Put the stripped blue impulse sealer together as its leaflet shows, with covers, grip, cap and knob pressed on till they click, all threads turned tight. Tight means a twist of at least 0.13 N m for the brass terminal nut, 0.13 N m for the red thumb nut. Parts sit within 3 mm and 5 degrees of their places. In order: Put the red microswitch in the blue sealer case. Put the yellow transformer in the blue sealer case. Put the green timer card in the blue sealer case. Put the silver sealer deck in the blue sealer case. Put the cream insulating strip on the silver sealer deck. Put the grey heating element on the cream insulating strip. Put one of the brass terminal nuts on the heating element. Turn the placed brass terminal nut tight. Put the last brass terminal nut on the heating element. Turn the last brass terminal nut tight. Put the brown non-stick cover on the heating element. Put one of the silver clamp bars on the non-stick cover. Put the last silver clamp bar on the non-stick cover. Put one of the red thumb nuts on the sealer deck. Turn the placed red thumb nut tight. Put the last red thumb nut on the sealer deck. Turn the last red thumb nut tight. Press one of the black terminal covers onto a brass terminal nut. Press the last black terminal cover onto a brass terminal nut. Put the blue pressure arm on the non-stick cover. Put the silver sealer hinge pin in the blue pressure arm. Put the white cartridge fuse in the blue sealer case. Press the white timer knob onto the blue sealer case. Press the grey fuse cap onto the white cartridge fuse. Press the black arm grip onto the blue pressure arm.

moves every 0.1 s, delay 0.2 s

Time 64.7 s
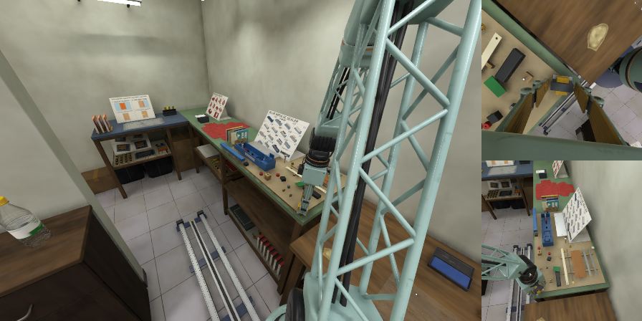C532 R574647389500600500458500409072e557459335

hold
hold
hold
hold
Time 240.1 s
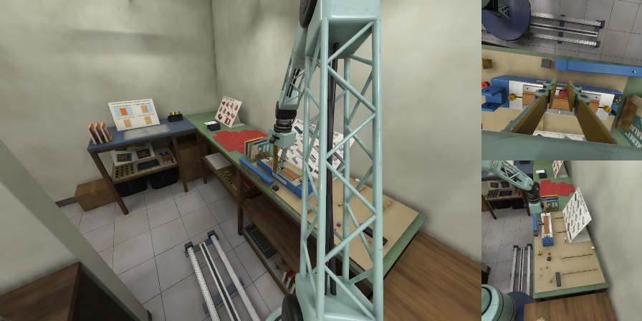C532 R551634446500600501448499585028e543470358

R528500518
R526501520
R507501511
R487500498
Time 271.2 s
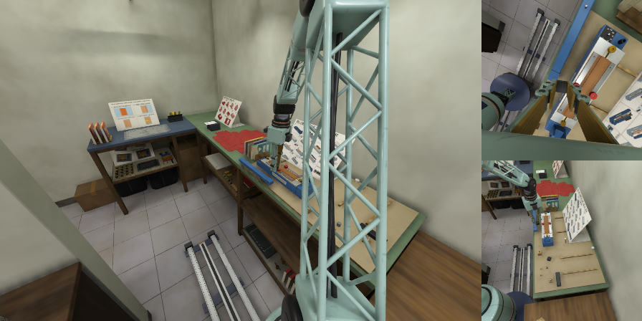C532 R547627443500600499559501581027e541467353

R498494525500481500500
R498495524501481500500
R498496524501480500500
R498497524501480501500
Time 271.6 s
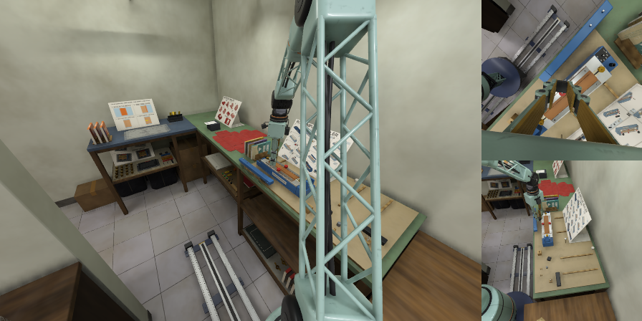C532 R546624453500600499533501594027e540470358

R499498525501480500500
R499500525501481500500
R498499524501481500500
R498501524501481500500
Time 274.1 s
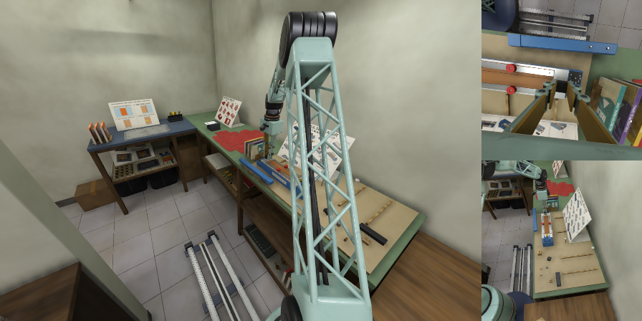C532 R543633484500600500448500586027e539490382

R500510500
R499510499
hold
hold
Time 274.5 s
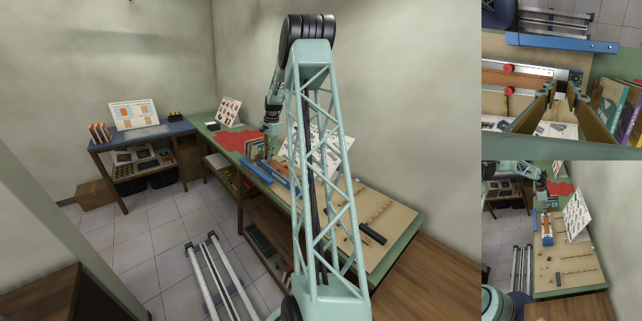C532 R543635484500600500448500586027e539491383

R500507499
R500503499
R500500499
R499497499
hold
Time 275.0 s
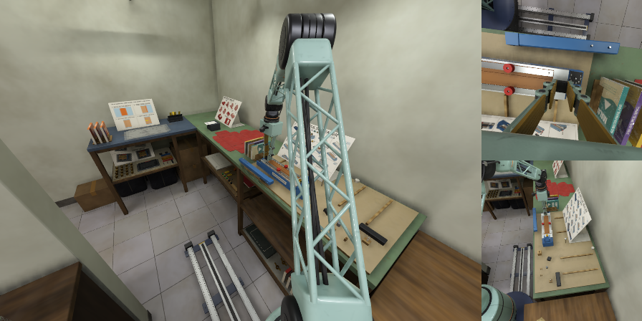C532 R543635484500600500448500586027e539490382

hold
R500498499
R500499499
R500500499
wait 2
R499500499499500501510
R499500499499500501507
hold
R500500500
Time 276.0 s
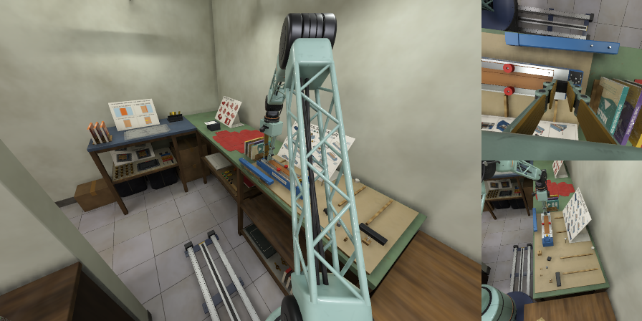C532 R543635484500600500448500586027e539490382

hold
hold
hold
hold
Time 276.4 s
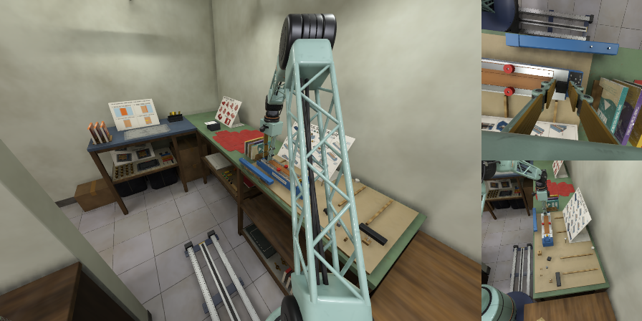C532 R543635484499600499448500586037e539491383

hold
R501491500
R502481498
R506470490501501500500
R512467480500502500508
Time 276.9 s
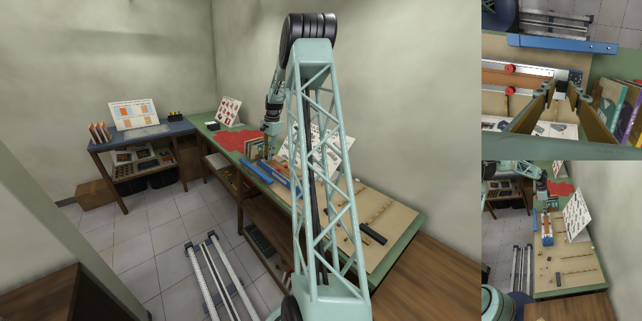C532 R543633484499600499448500586035e540490382

R519468469500503500500
R525473461500504500500
R528481455499505500500
R529485454498505500500
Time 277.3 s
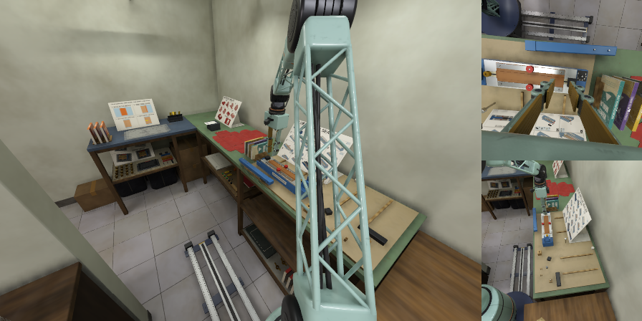C532 R548620474499600501451499587043e542481372

R529490454498505500500
R529493452498505499500
R529496452498505499500
R530498452497506499500
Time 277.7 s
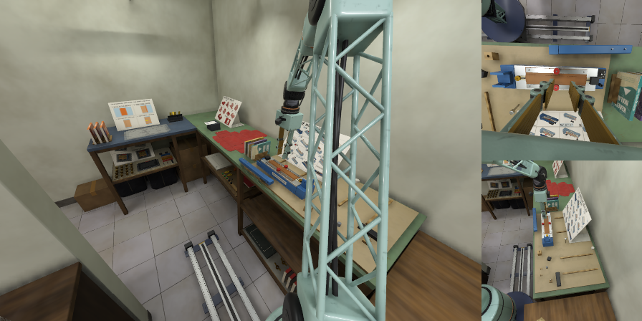C532 R560614456499600502458498591043e547469356

R530500452497506499500
R530502452498505499500
R529504453498505499500
R530506453498505499500
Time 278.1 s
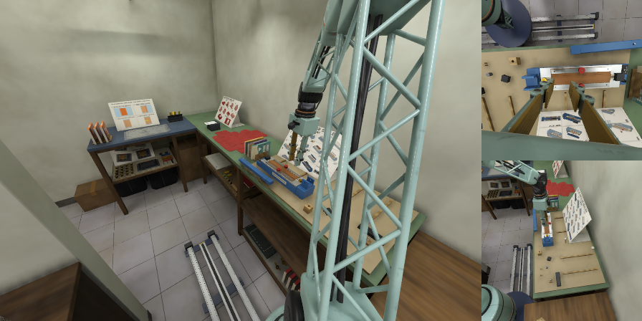C532 R572614436499600501465498594043e551462342

R529508453498505499500
R529510452498505499500
R529513453497505499500
R529516455498505499500
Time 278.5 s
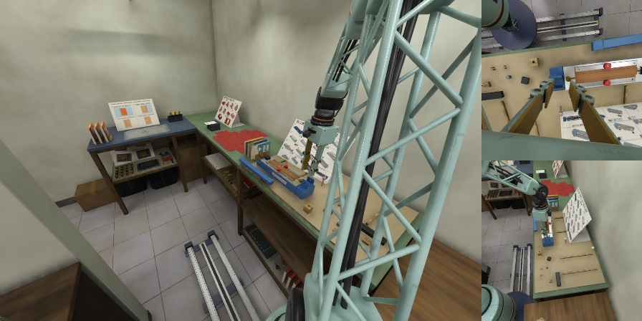C532 R584617416499600502471498596043e555457330

R528520456498505499500
R526524457498505499500
R524531461498505498500
R521536467498504498500
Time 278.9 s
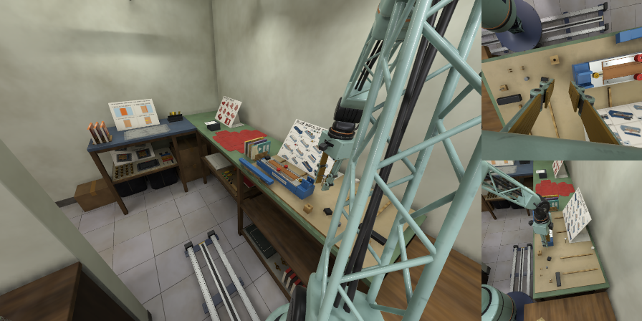C532 R596624398498600502478498598043e561454323

R514537478
R508534488498501499500
R503526495
R501517498
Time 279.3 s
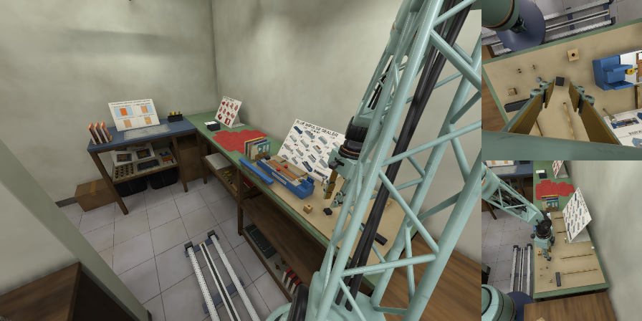C532 R603638386499600501483499598043e568457324

R500509500
R500505500
R500503500
R500501500
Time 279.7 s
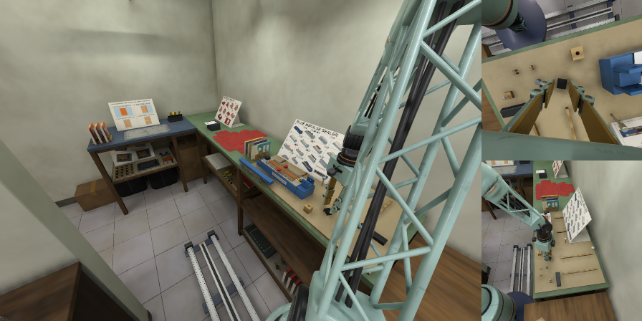C532 R604644385499600500483500599043e572460330

hold
hold
hold
R500506500
R500511500500501500500
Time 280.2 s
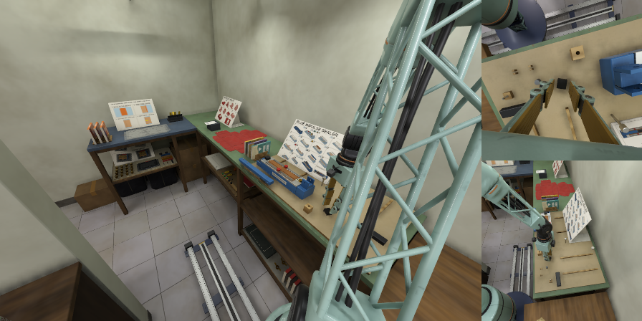C532 R604645385500600500483500599043e572460331

R500514501
R500512500
R501510500
R501507500
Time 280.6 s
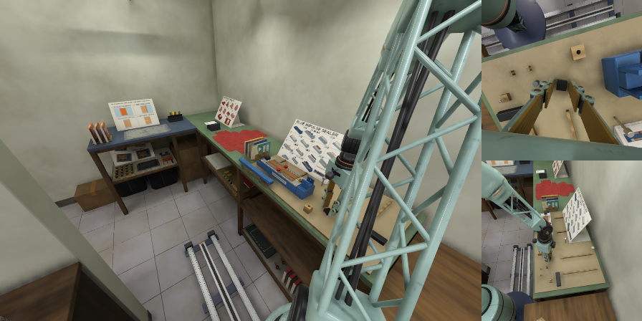C532 R604649385500600499484501599043e574462334

hold
hold
R500500500500500499460
R500500500500500500460
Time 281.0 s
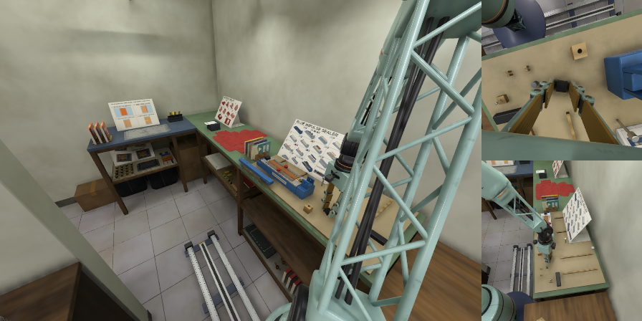C532 R604651385500600499484501599043e575463336

R499500500500500500460
R500500500500500500469
hold
hold
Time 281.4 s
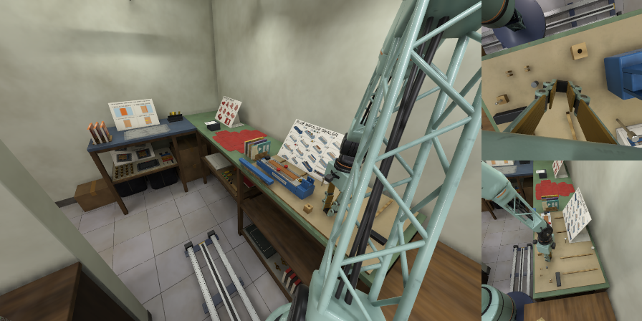C532 R604651385500600499484501599027e575463336

hold
hold
R500490500
R500479500
R499464500
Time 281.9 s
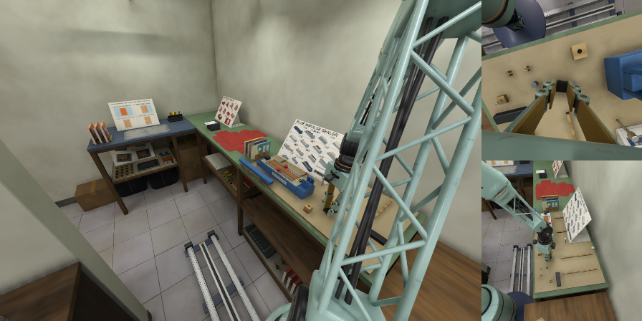C532 R604651385500600499484501599027e575463336

R498457503500502500500
R494455509500508500500
R490461516499514501500
R487470521499518501500
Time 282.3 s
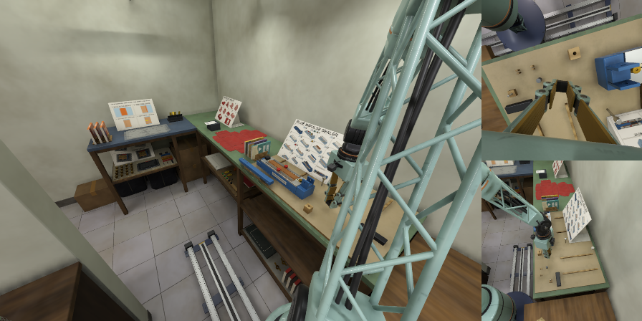C532 R603636386501600501486500599027e569457326

R486478523499519501500
R486483523500519501500
R486487524500520501500
R485489523501520501500
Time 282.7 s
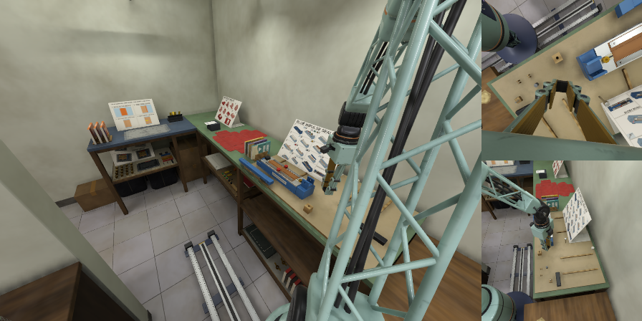C532 R599625393501600499508500600027e562454321

R485492524501520501500
R486493523501519501500
R486496523501519501500
R486497523501520501500
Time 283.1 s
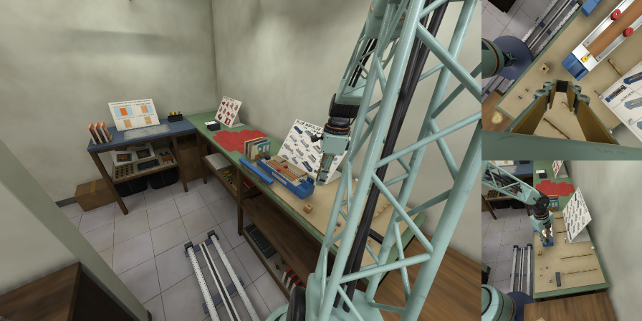C532 R592619404500600499539501592027e559455324

R486499523501520500500
R486500523501519500500
R486503523501519500500
R486506522501519501500
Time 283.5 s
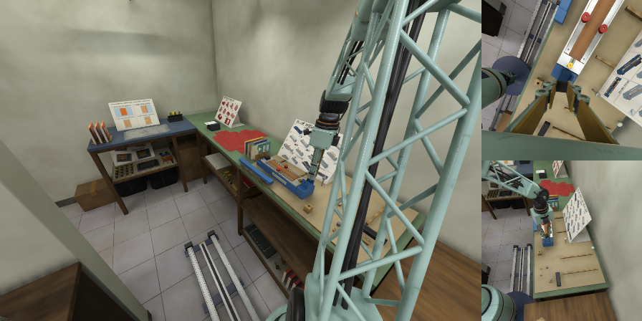C532 R586618413500600499564501577027e557456329

R487511521501518501500
R490515516501514501500
R492519511501510500500
R496519506
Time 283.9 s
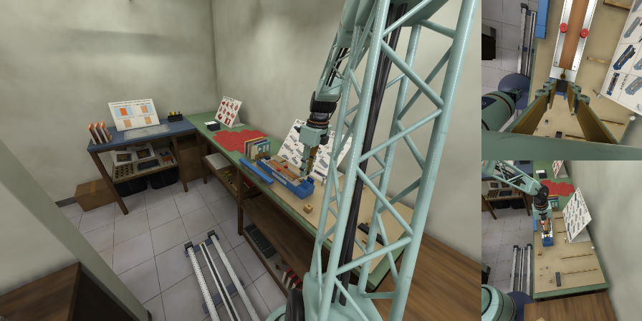C532 R581621422500600499582501557027e556459336

R499515502
R501510500
R500506500501500501500
hold
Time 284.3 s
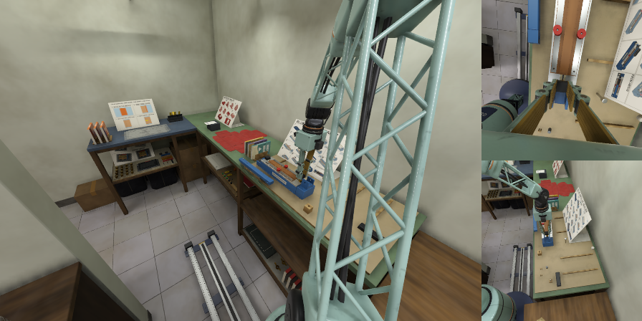C532 R579629424500600499585500552027e556463342

hold
hold
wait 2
R501504500
R501508500
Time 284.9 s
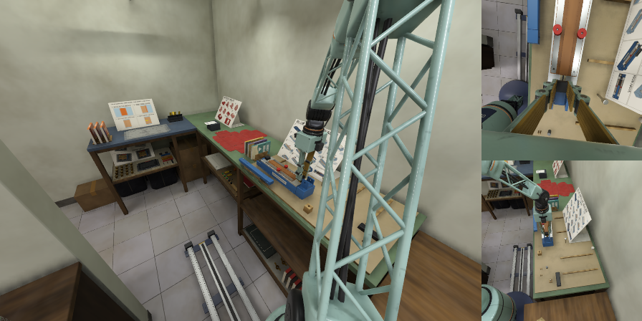C532 R579629425499600500585501552027e557463343

R501511501
R500510501
R500510500
R500510499
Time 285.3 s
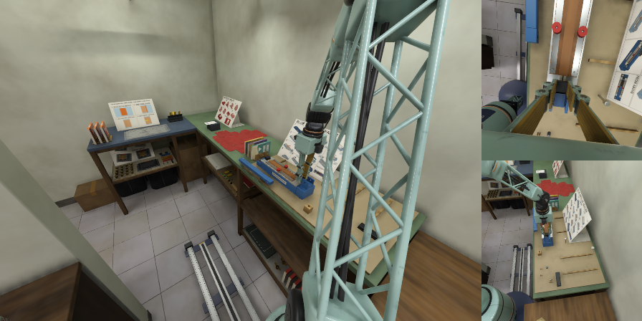C532 R580633425499600499585501552027e557464345

R500510500
R500510500
R500510501500500500500
hold
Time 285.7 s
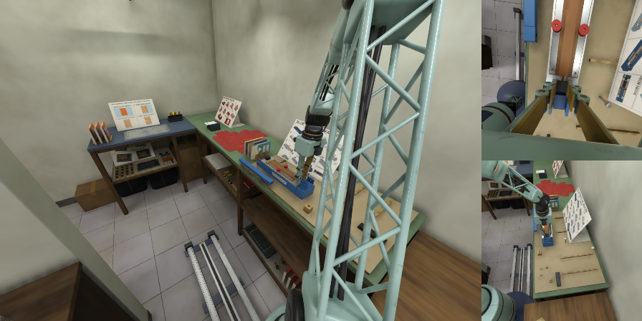C532 R580635425500600500585500552027e558465347

hold
R501507501
R500503501
R500500501
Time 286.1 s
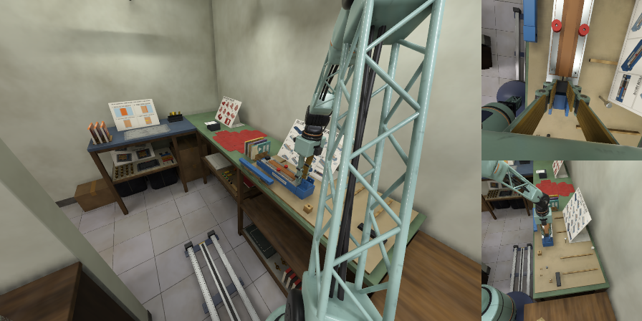C532 R580635425500600500585500552027e558465347

R500497501
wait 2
R501498501
R500500501
hold
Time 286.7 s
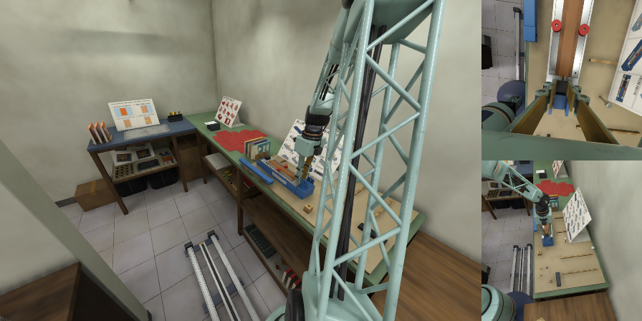C532 R580635424500600500585500552027e557465346

hold
R501500501500500500510
R501500501500500500507
hold
hold
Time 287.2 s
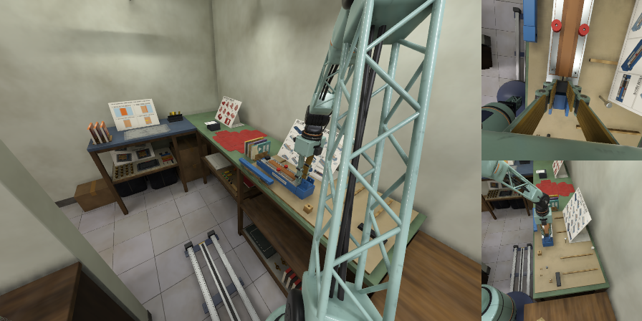C532 R580635425500600500585500552027e557465346

hold
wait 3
R499492500
R497483501
R489477507
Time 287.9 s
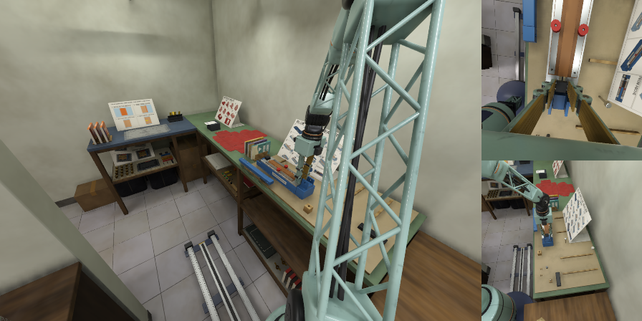C532 R580635425500600500585500552034e558465346

R479478515500500500512
R467482523499499500500
R459487527
R454494531500499501500
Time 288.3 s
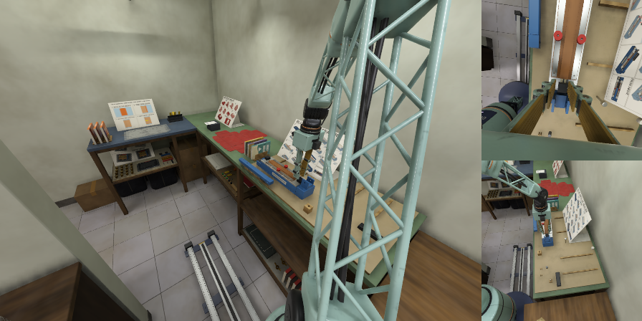C532 R575627428500600501585500552034e554463343

R453497532500498501500
R454501531
R454505532
R454507531501499501500
